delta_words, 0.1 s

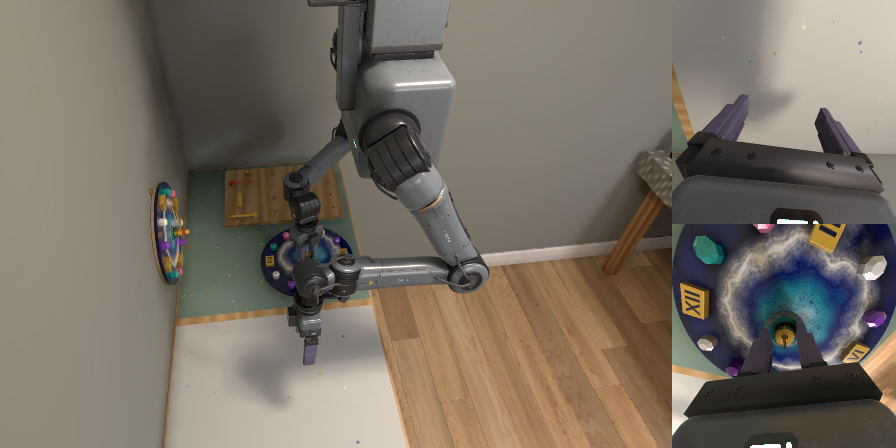R -62 1188 1040, -1 100 0, 77 1 64, 35. L -47 1062 638, -6 98 -20, 22 -18 -96, 94. Base. Camera 1233, 2 71 70, 100 -3 0

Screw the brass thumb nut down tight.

R right 0 ccw 9 close 35 L right 0
